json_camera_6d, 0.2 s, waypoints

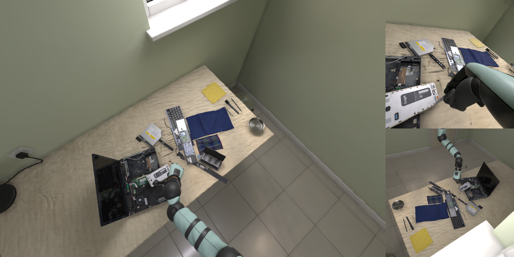R -125 256 884, -26 42 87, 26 -84 48, 0, tips 15 38 124, 21 54 125, 5 51 124, -12 43 55, -28 40 51. Base. Camera 1777, 0 -38 -93
{"arm": {"position": [-0.125, 0.256, 0.884], "rotation": [-0.931, -0.350, -0.106, 0.260, -0.838, 0.479], "gripper": 0.000, "thumb": [0.015, 0.038, 0.124], "index": [0.021, 0.054, 0.125], "middle": [0.005, 0.051, 0.124], "ring": [-0.012, 0.043, 0.055], "little": [-0.028, 0.040, 0.051]}, "base": [0.000, 0.000, 0.000]}

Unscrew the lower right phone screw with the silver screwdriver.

{"arm": {"position": [-0.123, 0.256, 0.886], "rotation": [-0.955, -0.195, -0.224, 0.073, -0.886, 0.458], "gripper": 0.000, "thumb": [0.016, 0.053, 0.118], "index": [0.020, 0.042, 0.120], "middle": [0.005, 0.048, 0.123], "ring": [-0.012, 0.042, 0.056], "little": [-0.027, 0.039, 0.051]}, "base": [0.000, 0.000, 0.000]}
